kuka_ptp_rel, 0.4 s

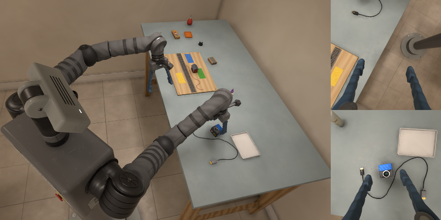R joints 51 -11 21 80 96 143 124, 672 -301 92, 24 -10 -97, -37 -93 0, 84. L joints 86 20 -77 66 -122 113 79, 629 69 156, -9 -24 -97, -94 34 0, 124. Camera -88 -428 1060, 53 32 -79, 61 -78 9

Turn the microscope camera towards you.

R: PTP_REL {A1 -1.73, A2 0.23, A3 1.00, A4 -2.67, A5 6.73, A6 -8.23, A7 6.63}
R: GRIP(73.7)
